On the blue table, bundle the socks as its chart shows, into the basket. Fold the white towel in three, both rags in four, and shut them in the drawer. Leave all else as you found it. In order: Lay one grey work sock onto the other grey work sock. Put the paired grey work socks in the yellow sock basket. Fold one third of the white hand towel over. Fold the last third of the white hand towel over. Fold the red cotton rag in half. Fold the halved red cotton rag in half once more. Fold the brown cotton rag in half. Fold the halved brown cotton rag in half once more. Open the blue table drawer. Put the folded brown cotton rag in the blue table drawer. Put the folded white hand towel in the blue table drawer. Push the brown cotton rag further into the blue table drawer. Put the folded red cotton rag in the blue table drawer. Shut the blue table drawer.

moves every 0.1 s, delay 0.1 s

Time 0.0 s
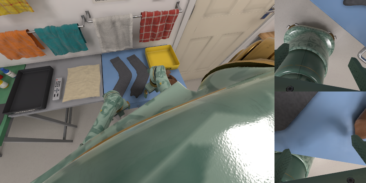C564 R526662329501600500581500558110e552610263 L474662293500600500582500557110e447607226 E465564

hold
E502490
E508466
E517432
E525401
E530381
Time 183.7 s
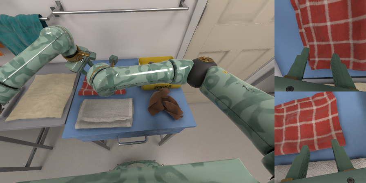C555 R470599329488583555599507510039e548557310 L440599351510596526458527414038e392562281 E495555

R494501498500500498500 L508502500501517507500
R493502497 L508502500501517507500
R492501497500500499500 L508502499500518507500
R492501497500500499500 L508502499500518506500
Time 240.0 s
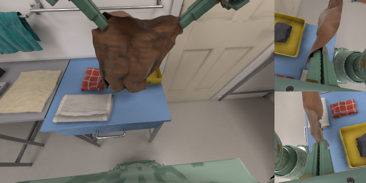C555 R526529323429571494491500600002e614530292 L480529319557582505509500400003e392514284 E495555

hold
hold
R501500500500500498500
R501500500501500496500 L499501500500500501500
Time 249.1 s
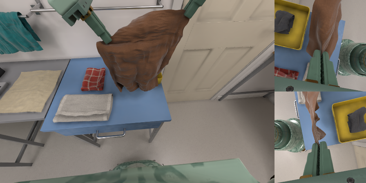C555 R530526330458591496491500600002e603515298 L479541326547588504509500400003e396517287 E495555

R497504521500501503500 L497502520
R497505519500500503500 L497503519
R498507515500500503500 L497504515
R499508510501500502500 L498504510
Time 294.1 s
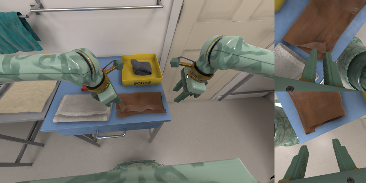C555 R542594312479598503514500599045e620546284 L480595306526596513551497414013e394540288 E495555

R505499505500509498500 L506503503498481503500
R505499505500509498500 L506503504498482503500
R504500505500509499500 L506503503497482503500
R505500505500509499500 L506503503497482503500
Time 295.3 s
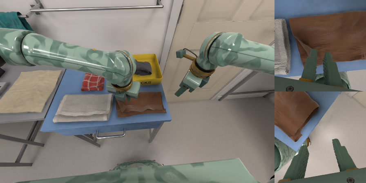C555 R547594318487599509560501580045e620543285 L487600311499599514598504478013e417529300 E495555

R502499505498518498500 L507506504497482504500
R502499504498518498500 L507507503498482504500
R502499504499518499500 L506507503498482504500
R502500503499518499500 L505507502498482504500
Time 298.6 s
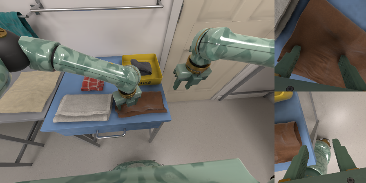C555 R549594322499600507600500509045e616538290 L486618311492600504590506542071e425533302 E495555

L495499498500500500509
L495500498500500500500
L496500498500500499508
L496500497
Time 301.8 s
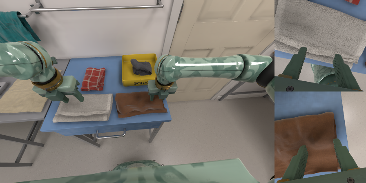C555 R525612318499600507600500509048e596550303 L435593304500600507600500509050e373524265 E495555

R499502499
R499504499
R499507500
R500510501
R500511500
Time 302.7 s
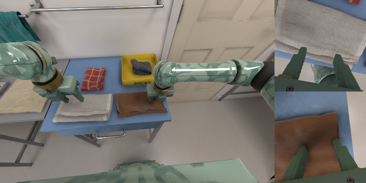C555 R524618319499600507600500509048e595554303 L435593304500600507600500509050e373524265 E495555

hold
hold
R499502499500500500490
R498502499500500500490
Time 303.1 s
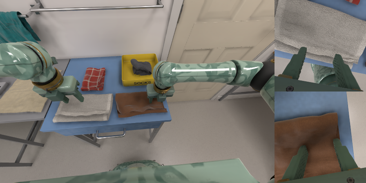C555 R524619319500600507600500509045e595554303 L435593304500600507600500509050e374524265 E495555

R497502499500500501495
R497502499500500501490
R497502499
R497502499500500500490
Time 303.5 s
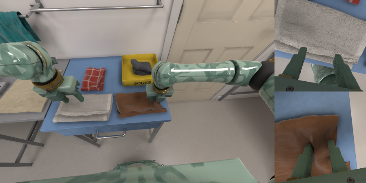C555 R523619319500600507600500509028e594554304 L435593304500600507600500509050e373524265 E495555

R496502499500500500490
R496502499500500501494
R497502500
R498502500500500501494
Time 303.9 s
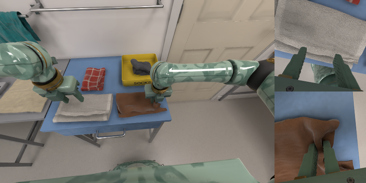C555 R522618318500600507600500509013e593554304 L435593304500600507600500509050e373524265 E495555

R497502499500500500500
R497502499
R497502499
R497502499
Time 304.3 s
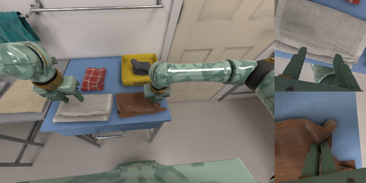C555 R521618319500600507600500509006e592554305 L435593304500600507600500509050e373524265 E495555

hold
hold
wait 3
R499498499
R498493498
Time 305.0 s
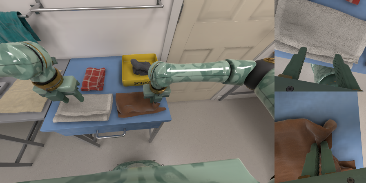C555 R520618318500600507600500509006e591554305 L435593304500600507600500509050e373524265 E495555

R496486498500500500495
R494481497
R492480498500500499500
R490480498500500498500
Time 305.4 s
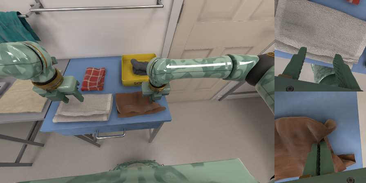C555 R518613318500600507600500509003e590551306 L435593304500600507600500509050e373524265 E495555

R487480498500500496500
R485481498501500495500
R484483498501500494500
R483485498500500494500
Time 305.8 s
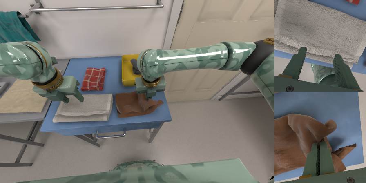C555 R513605317505600508599494509003e583543310 L435593304500600507600500509050e374524265 E495555

R481486498500500494500e469486507
R480487497501500494500
R480489497501500494500
R479491497501500494500
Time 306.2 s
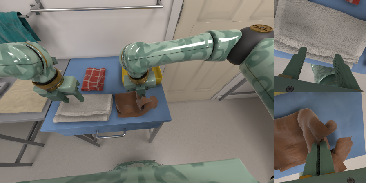C555 R504599316515598509598484508003e567535314 L435594304500600507600500509050e374524266 E495555

R479496497500500494500
R480501497500500494500
R480507498501499494500
R481512498501499494500
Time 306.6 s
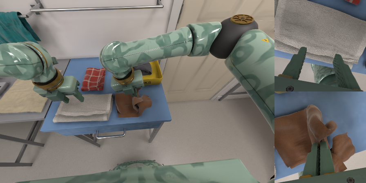C555 R496598316523597509597476508003e556532314 L435594304500600507600500509050e374524266 E495555

R482515498501500495500
R484516498501500496500e476514496
R487517498
R490517498
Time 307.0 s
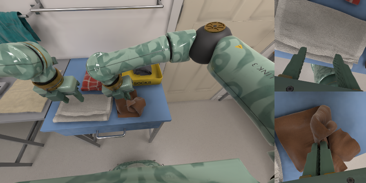C555 R489605315530595510595469509003e544535312 L435594304500600507600500509050e374524265 E495555

R493514499
R495511499
R497506500500500500500
R499502500
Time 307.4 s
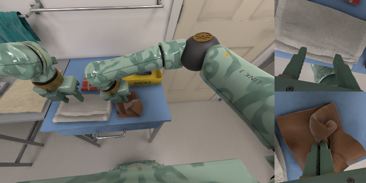C555 R486610315530595510595469509003e540540311 L435593304500600507600500509050e374524265 E495555

hold
hold
hold
R501500500500500501500
R501501500500500503500
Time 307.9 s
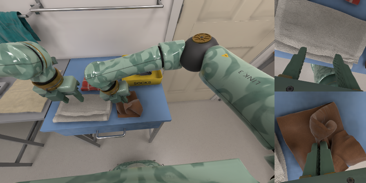C555 R486611315530595510595469509003e539541311 L435593304500600507600500509050e374524265 E495555

R502503500499500505500
R503504500499500506500
R503504500499500507500
R502504500500500508500
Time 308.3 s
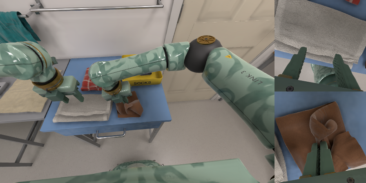C555 R486612315524597509596475509003e544543312 L435593304500600507600500509050e373524265 E495555

R503505500500500508500
R503504500499500507500
R502503499499500505500
R501502499500500504500
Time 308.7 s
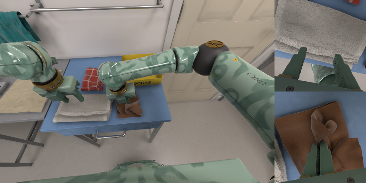C555 R488614315513599508599486509003e551547313 L435593304500600507600500509050e373524265 E495555

R501501500500500502500
hold
hold
hold
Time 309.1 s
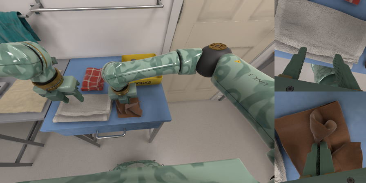C555 R488615315510599508599490509003e554548313 L435593304500600507600500509050e373524265 E495555

hold
R496499499500500500510
R493499499500500500518
R491499499
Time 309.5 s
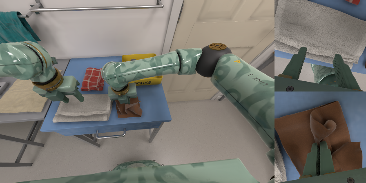C555 R487615315510599508599489509013e553548313 L435593304500600507600500509050e373524265 E495555

R492499499500500500508
R492499498
R491499498500500500508
R491499499
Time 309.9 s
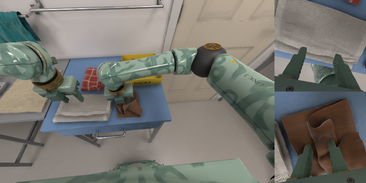C555 R484614314510599508599489509029e550548312 L435593304500600507600500509050e373524265 E495555

R492499499500500500508
R492499499
R492499499
hold
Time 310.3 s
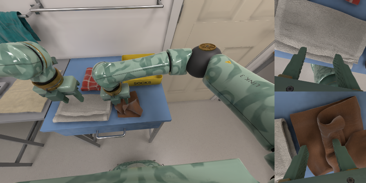C555 R480614314510599508599489509045e546548312 L435593304500600507600500509050e373524265 E495555

hold
hold
hold
hold
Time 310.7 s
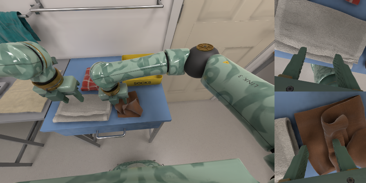C555 R479614314510599508599489509045e545548311 L435593304500600507600500509050e373524265 E495555

R500496502500500502490
R500493505500500504490
R501489507500500505490
R502488508500500506472e515502502
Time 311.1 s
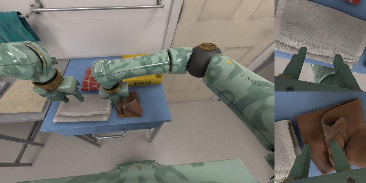C555 R479612315507600508599493509030e546548312 L435593304500600507600500509050e373524265 E495555

R505491509500500507500
R508495509500500506500
R511498509500500505500
R514499509499500505500
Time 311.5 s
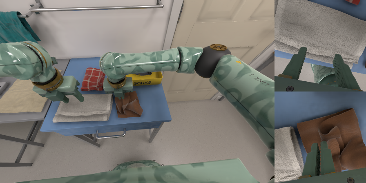C555 R481609319498600508600502509004e553549312 L435593304500600507600500509050e373524265 E495555

R518500508499500504500
R519500507500500504500
R518500506500500504500
R516501504500500504500
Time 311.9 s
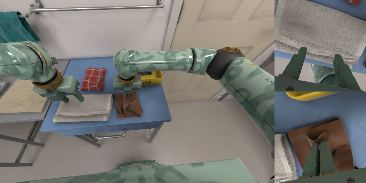C555 R488609323491599507599508509004e564551312 L435593304500600507600500509050e373524265 E495555

R514505501
R512511499
R508514498
R504515499
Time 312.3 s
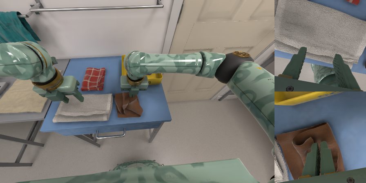C555 R494612323488599507599511509004e571553311 L435593304500600507600500509050e373524265 E495555

R501513500
R500509500
R500505499
hold
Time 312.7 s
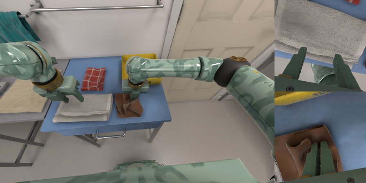C555 R494617323489599507599511509004e572557310 L435593304500600507600500509050e373524265 E495555

hold
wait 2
R499499500500500500508
R497499499500500501518
R495499499
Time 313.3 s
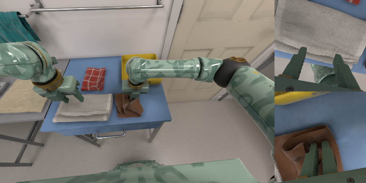C555 R494618323489599507599511509012e572557310 L435593304500600507600500509050e373524265 E495555

R494499499500500500510
R494498499
R494499499500500499510
R494499499
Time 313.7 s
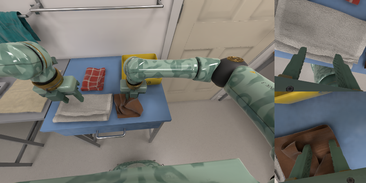C555 R492617323488599506599511509032e570557310 L435593304500600507600500509050e373524265 E495555

R494499499500500499510
R494499499500500498500
R494500499500500498510
R494500499500500498500
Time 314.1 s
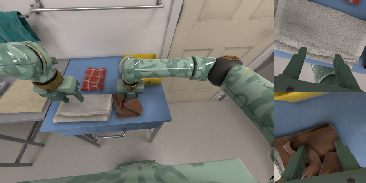C555 R490617323490599506599509509052e566556311 L435593304500600507600500509050e373524265 E495555

R494500499500500499510
R494499499500500499500
R494499499500500499510
R494499499501500498500
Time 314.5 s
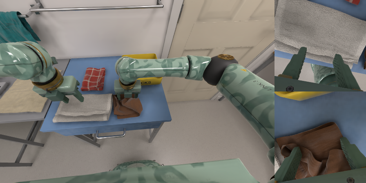C555 R487617322492600506599507509072e563556311 L435593304500600507600500509050e373524265 E495555

R495500499501500498508
R495500499
R495500499500500499506
R496500499
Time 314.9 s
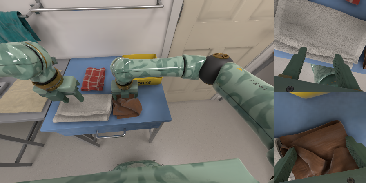C555 R485617322495600507600505509090e559555311 L435593304500600507600500509050e374524265 E495555

R496500499
hold
hold
hold
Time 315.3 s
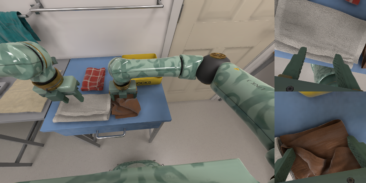C555 R483617322496600507600504509096e557555311 L435593304500600507600500509050e374524265 E495555

R500492502500500500492
R500484504500500500490
R500476504500500500490
R501470503500500501490
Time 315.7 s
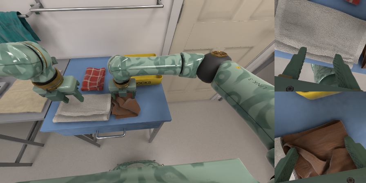C555 R483614323495600507600504509086e557553312 L435593304500600507600500509050e374524265 E495555

R505463502500500504482e512483503
R510461500499500507464
R514470498499500510500
R516483496499500512500
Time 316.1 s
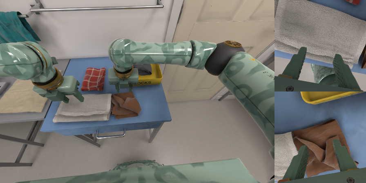C555 R485600324490599507599509509040e562546313 L435594304500600507600500509050e374524265 E495555

R518492494499500514500
R521496491498500515500
R522497489498499515500
R522497487499499515500
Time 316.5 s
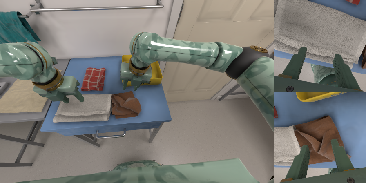C555 R492595322471596505595529508040e580550310 L435594304500600507600500509050e374524265 E495555

R521498487498500515500
R521498487498500515500
R518498489498500516500
R515498491498499516500
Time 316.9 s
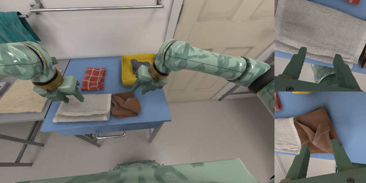C555 R501594317451587503587549508040e598558300 L435594304500600507600500509050e373524265 E495555

R512501493497498515500
R511504493496497514500
R509506494496498514500
R508506496496498513500
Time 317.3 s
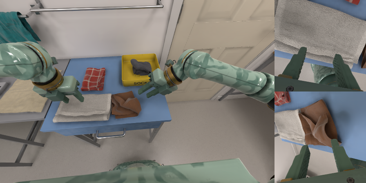C555 R508595313431572497572569507040e613565286 L435594304500600507600500509050e373524265 E495555

R505506497497498510500
R503504497498499507500
R502502498499500504500
R501501499
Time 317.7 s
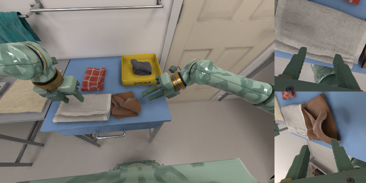C555 R509597312422563493563578506040e615567281 L435594304500600507600500509050e373524265 E495555

hold
hold
R498502500500500501500
R496504501500500502500
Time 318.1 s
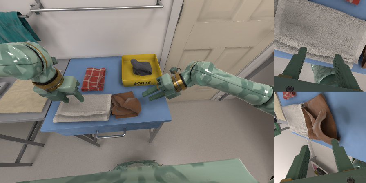C555 R510598312422562493561579505040e616567280 L435594304500600507600500509050e373524265 E495555

R494507502500500503500
R492508503500500504500
R490510503500500504500
R489509503500500505500
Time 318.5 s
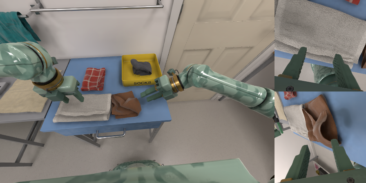C555 R507600312419558493558581505040e614570280 L435594304500600507600500509050e373524265 E495555

R489510501500500504500
R488509500500500503500
R488509499500500502500
R488508499
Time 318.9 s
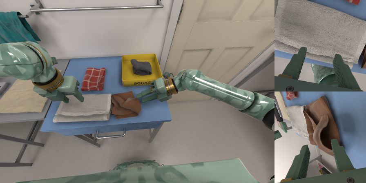C555 R502605313416554493553584505040e610575280 L435594304500600507600500509050e373524265 E495555

R488507498
R488506498
R490505499
R493504499
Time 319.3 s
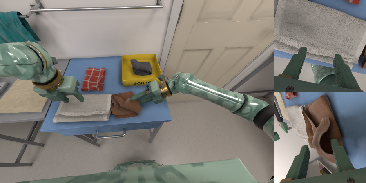C555 R497608313415553493553585505040e606579281 L435594304500600507600500509050e373524265 E495555

R496502499
hold
hold
hold
